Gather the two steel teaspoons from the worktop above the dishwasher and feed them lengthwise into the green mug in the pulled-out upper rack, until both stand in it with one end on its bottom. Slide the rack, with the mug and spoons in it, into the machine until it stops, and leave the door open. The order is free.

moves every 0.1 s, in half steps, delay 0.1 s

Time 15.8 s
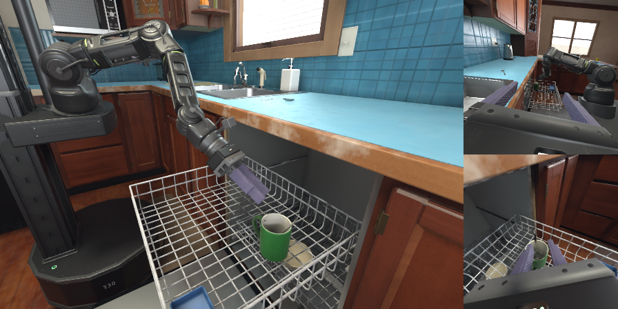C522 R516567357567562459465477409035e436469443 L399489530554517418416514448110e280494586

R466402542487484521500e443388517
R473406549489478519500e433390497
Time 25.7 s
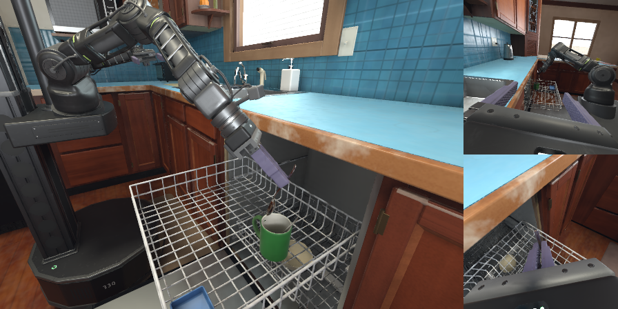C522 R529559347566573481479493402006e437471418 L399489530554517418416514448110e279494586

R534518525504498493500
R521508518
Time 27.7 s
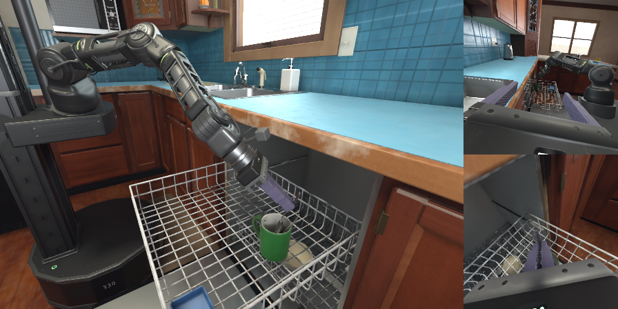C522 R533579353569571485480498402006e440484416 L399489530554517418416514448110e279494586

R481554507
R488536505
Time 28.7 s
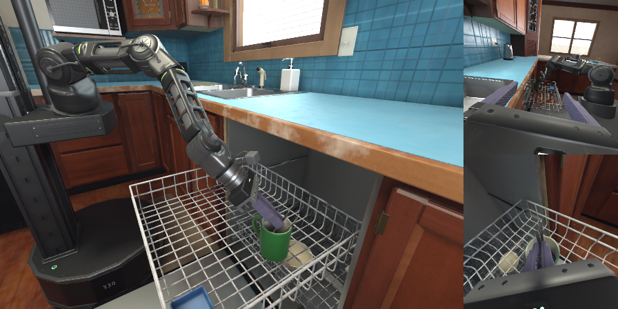C522 R530591354569570485480498402006e440491416 L399489530554517418416514448110e279494586

hold
R497502500502500501500
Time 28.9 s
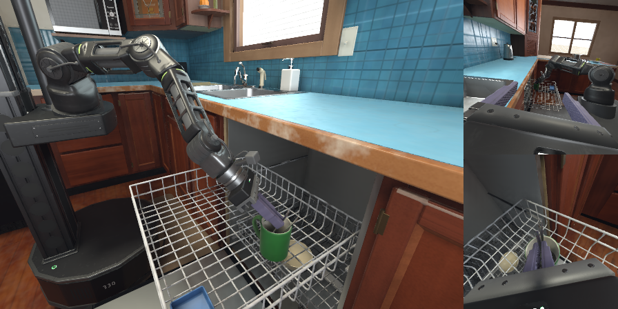C522 R530591354569570485481498402006e440491416 L399489530554517418416514448110e279494586

hold
hold
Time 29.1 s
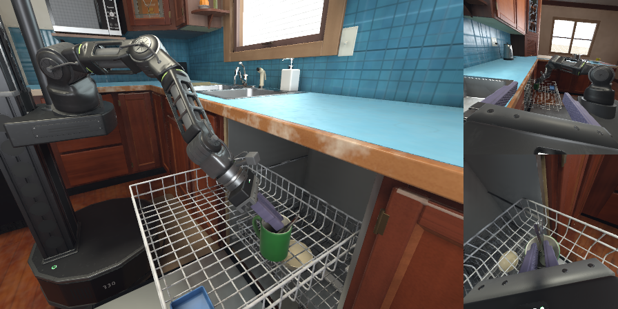C522 R529592354569571485481498402020e440491416 L399489530554517418416514448110e279494586

hold
R500498500
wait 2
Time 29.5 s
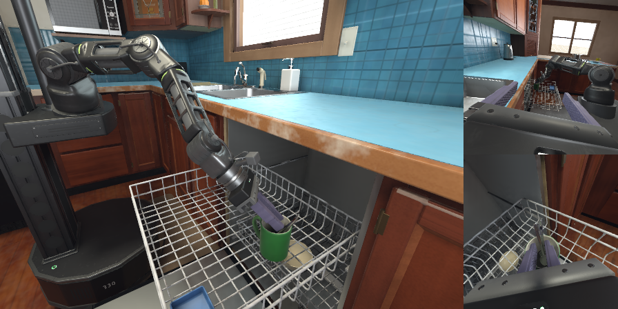C522 R529592354569571485481498402020e440491416 L399489530554517418416514448110e279494586

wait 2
R497496500
R494490500500502500500
R490482502502504501500
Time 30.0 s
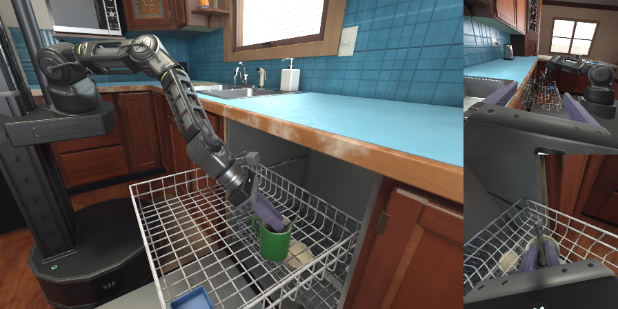C522 R529592354569571485481498402020e440491416 L399489530554517418416514448110e279494586

R483474501502504501500
R467462498503504500500
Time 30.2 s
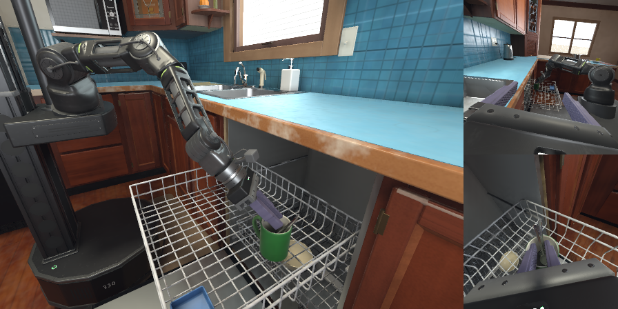C522 R528589355568571485479499402020e440487417 L399489530554517418416514448110e279494586

R447454496506506502500
R424452489507508504500e487430512
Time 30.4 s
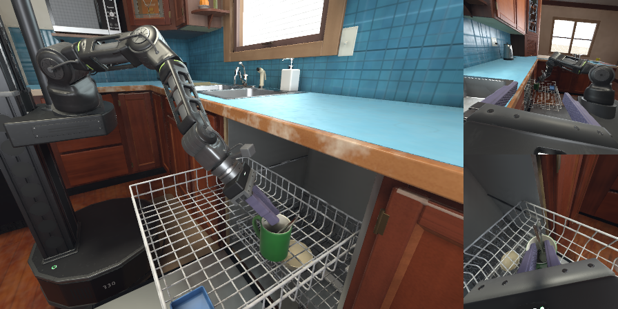C522 R525586354568571484478500402020e440484418 L399489530554517418416514448110e279494586

R405454484507510504500e482430508
R392464480508510507500e479434500
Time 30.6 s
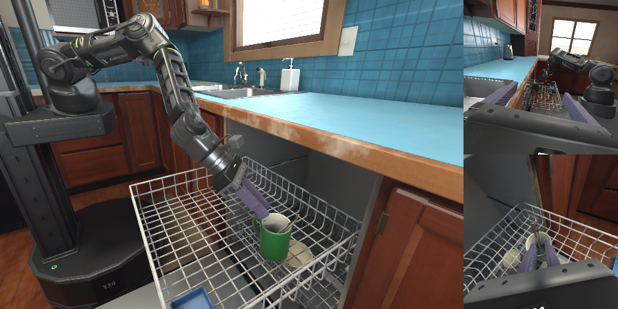C522 R514579353567573484474502404020e437472419 L399489530554517418416514448110e280494586

R387474478508508507500e478444492
R382484474508508507500e478454486
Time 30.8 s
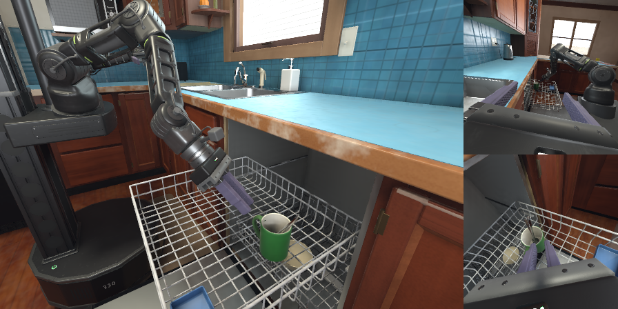C522 R506576351565574483471504404020e436469419 L399489530554517418416514448110e280494586

R381490473506510508500e479462482
R381496473505508507500e483472480
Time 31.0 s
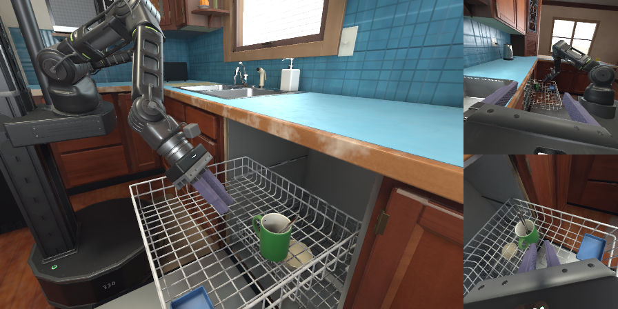C522 R493574348563576483467506406020e434464418 L399489530554517418416514448110e280494586

R379502471503508508500e486482477
R379510468502508510500e488492474
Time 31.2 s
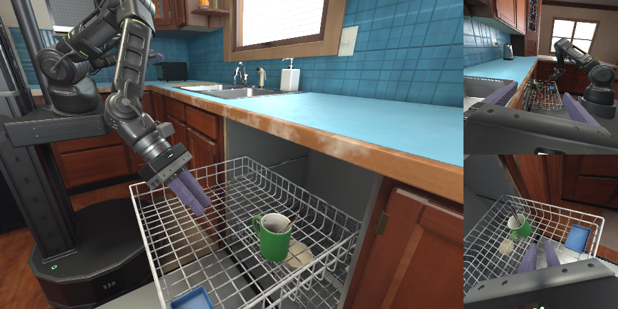C522 R476574345560578482463506407020e431459415 L399489530554517418416514448110e280494586

R380516470501506511500e492500469
R380524470498502514500e498514469
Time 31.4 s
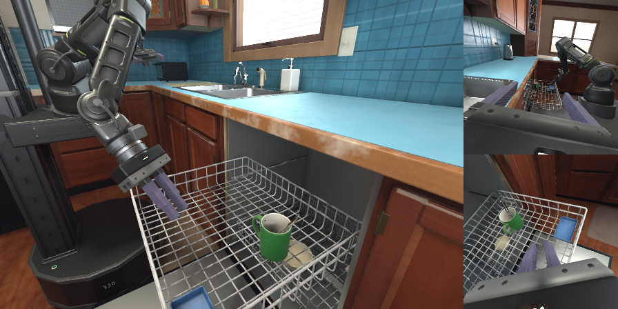C522 R467575342557580481461506408020e430459413 L399489530554517418416514448110e280494586

R385534471498496517500e503528466
R398550477498488520500e507548458
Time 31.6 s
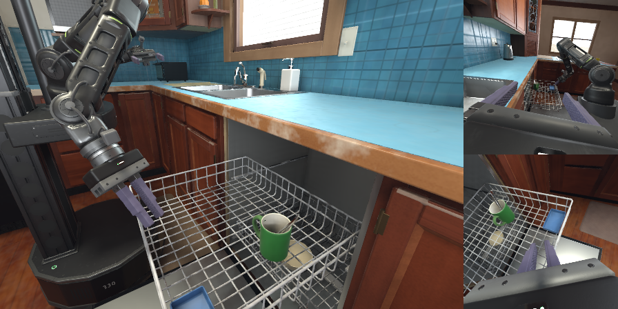C522 R450578338552583480460502408020e430462408 L399489530554517418416514448110e279494586

R418562484500482518500e511558460
R459564501502478513500e512560471
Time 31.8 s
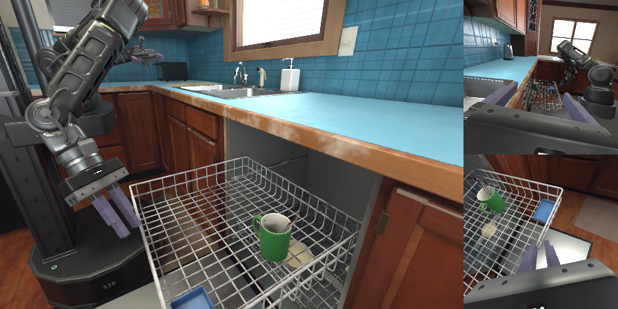C522 R442582336548586481464500407020e431465405 L399489530554517418416514448110e279494586

R495556514502478507500
R515536516502482504500
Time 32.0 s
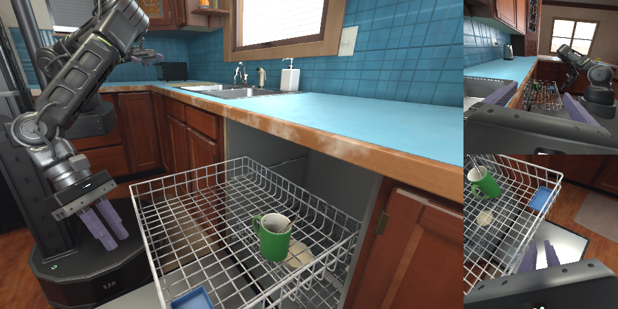C522 R437591336545589487474499404020e433474401 L399489530554517418416514448110e279494586

R518518513503488500500
R513506509
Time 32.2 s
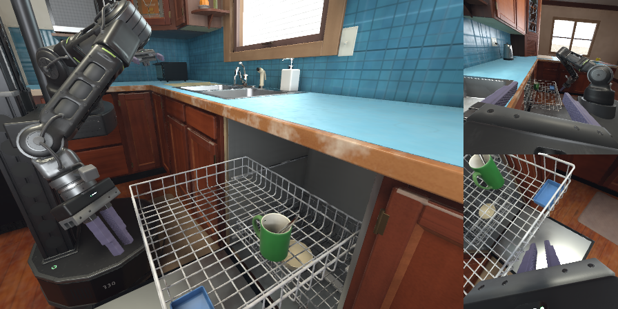C522 R438594338544589490479499402020e433476401 L399489530554517418416514448110e279494586

R508502507500498500500
R505500504
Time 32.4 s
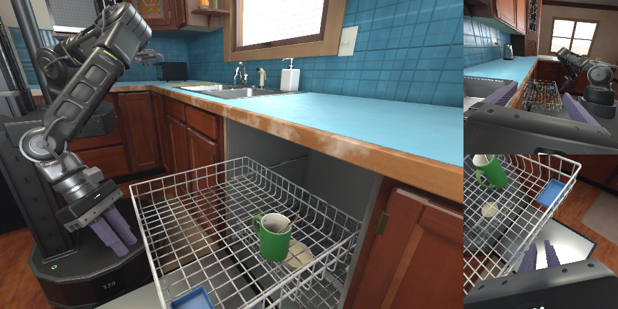C522 R440595339545589492481500402020e433476401 L399489530554517418416514448110e279494586

hold
hold
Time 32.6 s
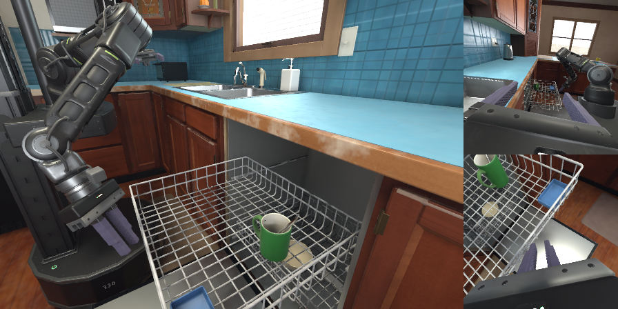C522 R440595339545589492481500402020e433476401 L399489530554517418416514448110e279494586

hold
R505500504
R512500508
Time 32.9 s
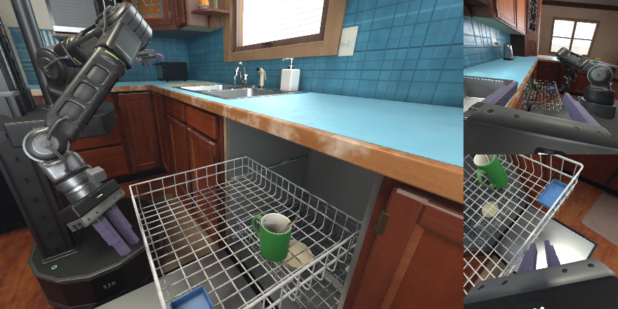C522 R440595339545589492481500402020e433476401 L399489530554517418416514448110e279494586

R524500515500498500500
R538500523500498497500
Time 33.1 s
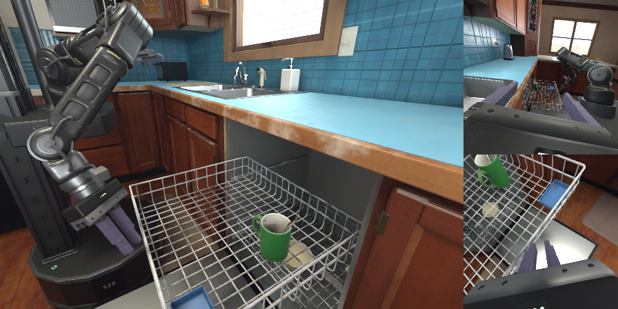C522 R442595340545589492482500402020e433476402 L399489530554517418416514448110e279494586

R561500537501494496500
R578500544500492494500e511494536
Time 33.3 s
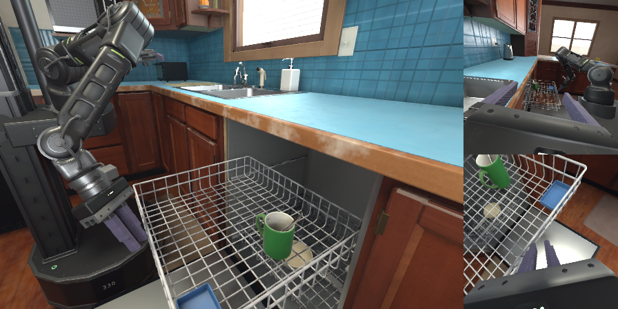C522 R446595343546589492482500402020e434475403 L399489530554517418416514448110e280494586

R590500552498488493500e513496540
R597500556499486492500e511498539
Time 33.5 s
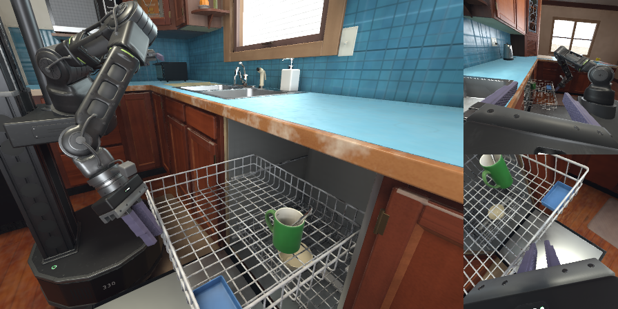C522 R457595349548587494487500401020e436474409 L399489530554517418416514448110e279494586

R600500556501484490500e509502532
R599500554501484490500e508504528
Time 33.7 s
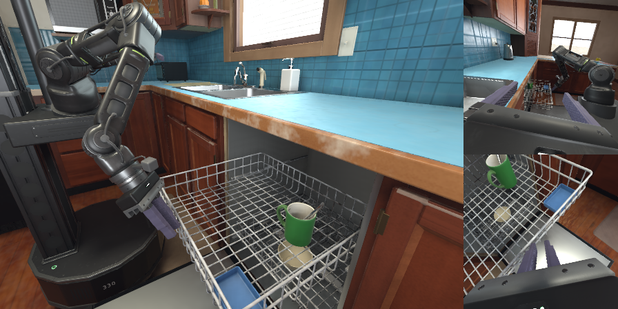C522 R465595353550586496492500400020e436474411 L399489530554517418416514448110e279494586

R597500556499482489500e507506525
R599500554499482489500e507510522
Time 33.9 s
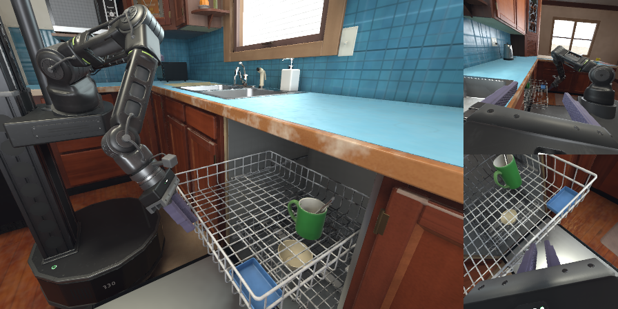C522 R478596360554584500500500400020e437475416 L399489530554517418416514448110e279494586

R596498555502482489500e507514519
R596498555502484489500
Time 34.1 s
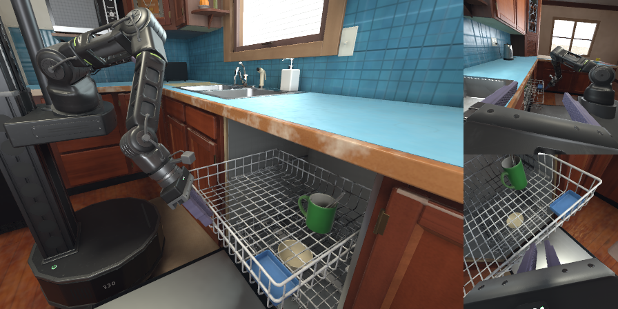C522 R486596365556582503505500400020e438476417 L399489530554517418416514448110e279494586

R594498553501484490500
R596498555501484490500
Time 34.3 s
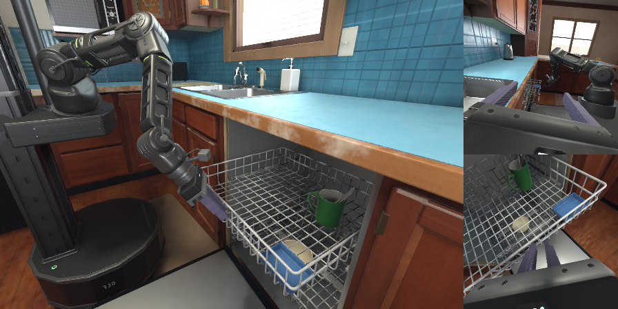C522 R499596372560580508513500401020e439478419 L399489530554517418416514448110e279494586

R593500552501484490500e508530512
R594500553502486491500e508534512
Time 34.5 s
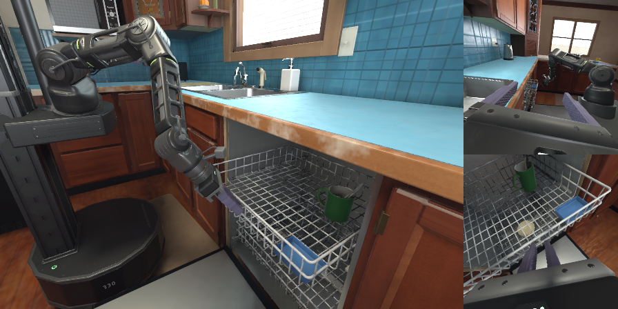C522 R509596378562578512520500402020e440482421 L399489530554517418416514448110e279494586

R593500552502490491500e508536507
R590500552501492493500e506534505
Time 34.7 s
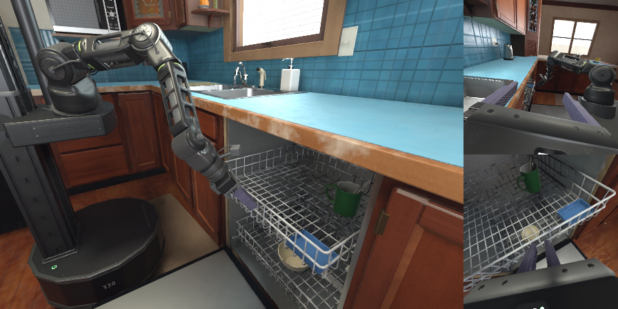C522 R517596383562577515523500403020e440483421 L399489530554517418416514448110e279494586

R584500550501494496500e503534508
R574498546e504534514
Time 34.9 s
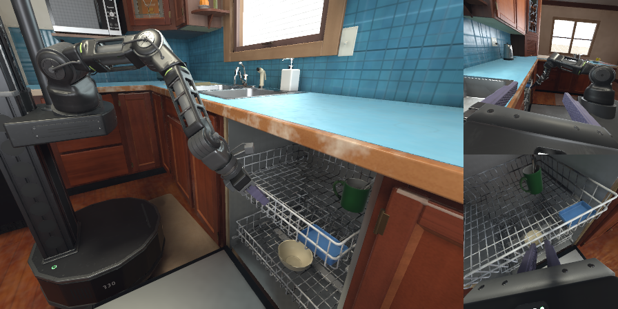C522 R527596388563575517526500403020e441487422 L399489530554517418416514448110e279494586

R558498534
R543498527
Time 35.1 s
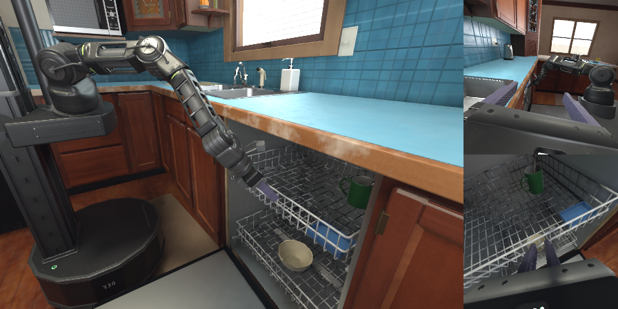C522 R534596393563575518527501404020e441491423 L399489530554517418416514448110e279494586

R530498518
R521498513
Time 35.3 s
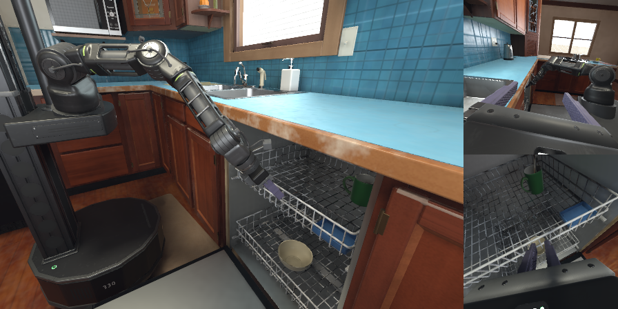C522 R538596395563575518527500404020e441494424 L399489530554517418416514448110e279494586

R512498508
R513498506
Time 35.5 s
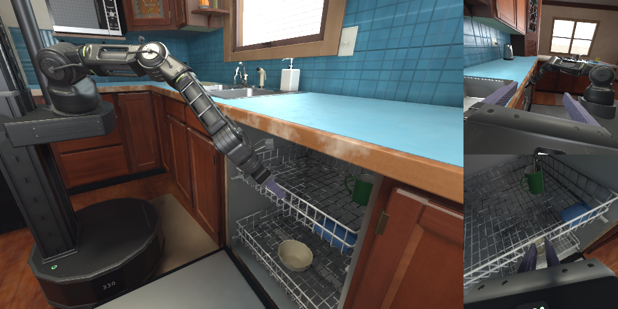C522 R539596396563575518527500404020e441495424 L399489530554517418416514448110e279494586

R513498506
hold
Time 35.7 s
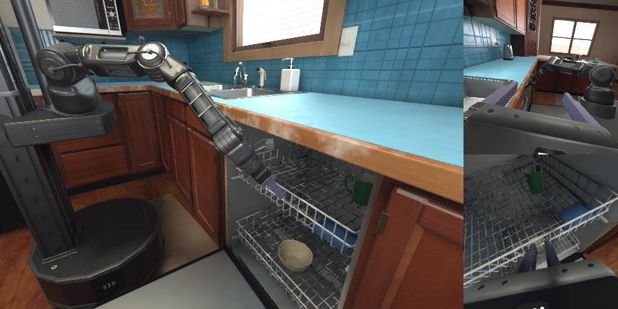C522 R539596396563576518527500404020e441495424 L399489530554517418416514448110e279494586

hold
R498498499500502497540
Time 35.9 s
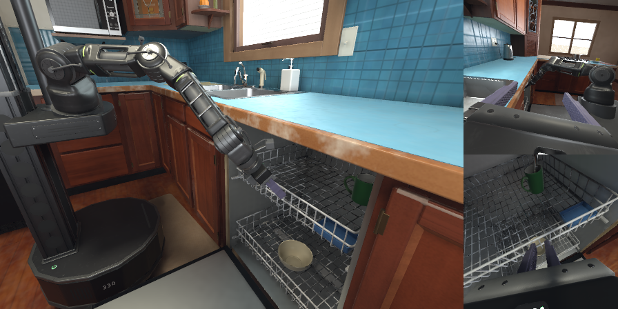C522 R539596396563576518527500404020e441495424 L399489530554517418416514448110e279494586

R482496490500502497540
R451490471501502498540
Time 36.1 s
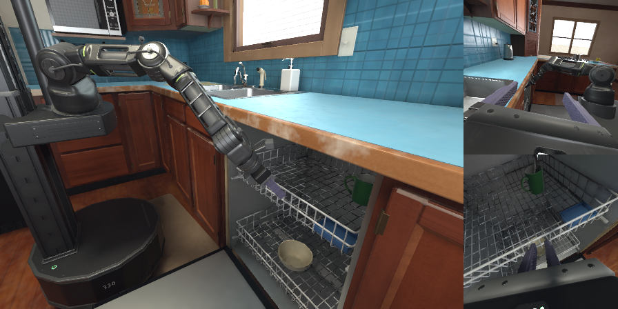C522 R539596396564575518527500404021e441495424 L399489530554517418416514448110e279494586

R425482453502502501540
R414472446500500503540
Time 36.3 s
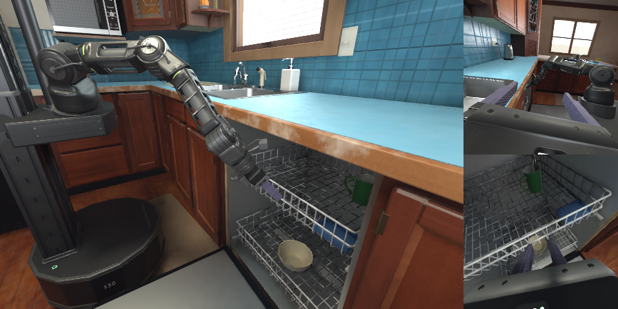C522 R530594390564575518526501403044e441488423 L399489530554517418416514448110e280494586

R413464448499500504540
R414454449499500504540e488442492 L499500502
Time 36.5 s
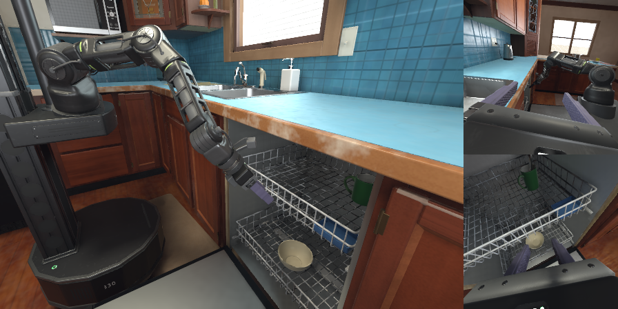C522 R523591386563576517526500404057e441485422 L399489530554517417416514448110e280494586

R417448452499498504540e485442492
R428448458499498504539e484446491
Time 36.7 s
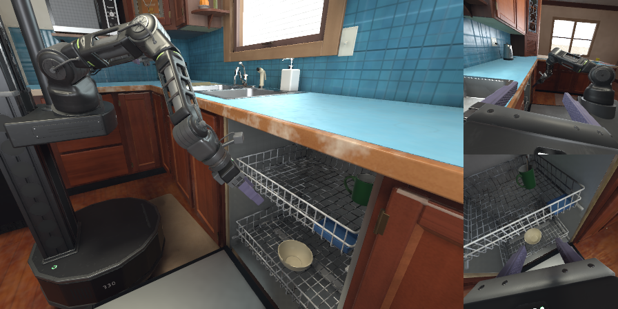C522 R514586381562576517526500403075e439478422 L399489530554517417416514448110e280494586

R438452464500500506500
R457464476500500506500
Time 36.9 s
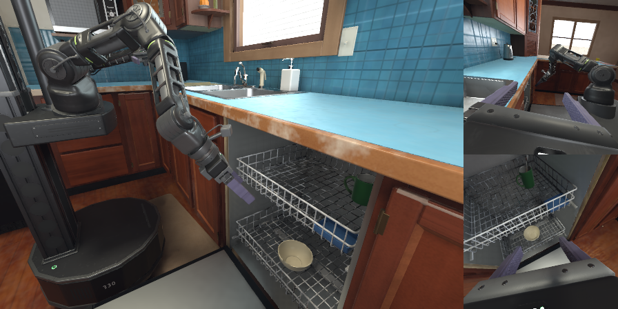C522 R507580376561577517526500404093e437472421 L399489530554517418416514448110e280494586

R475476486
R488490492
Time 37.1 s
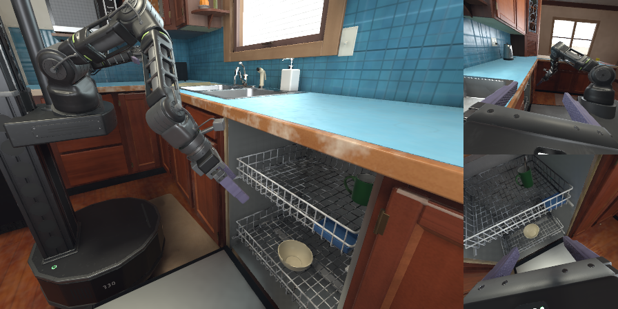C522 R503576374560578517526500404110e436467420 L399489530554517418416514448110e280494586

hold
hold
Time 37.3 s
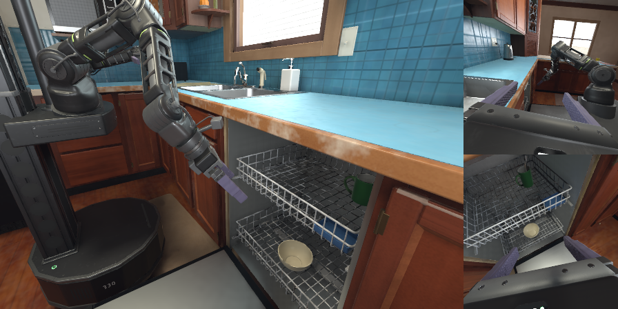C522 R502576373560578517526501404110e435467420 L399489530554517418416514448110e280494586

hold
hold
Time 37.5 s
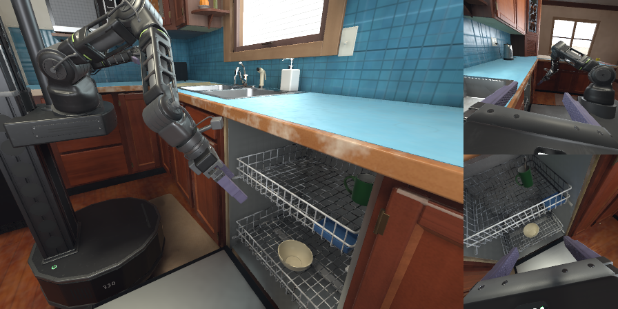C522 R502576373560579517526501404110e435467419 L399489530554517418416514448110e279494586

hold
hold
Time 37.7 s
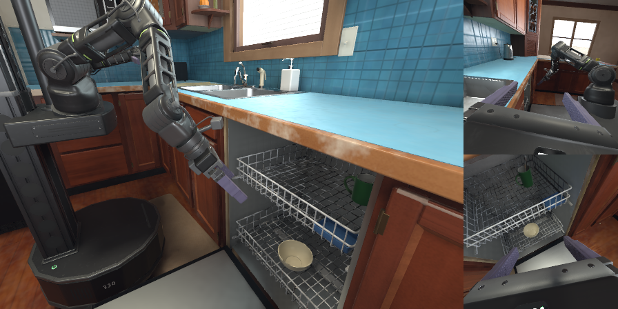C522 R502576373560579517526501404110e435467419 L399489530554517418416514448110e279494586

hold
hold
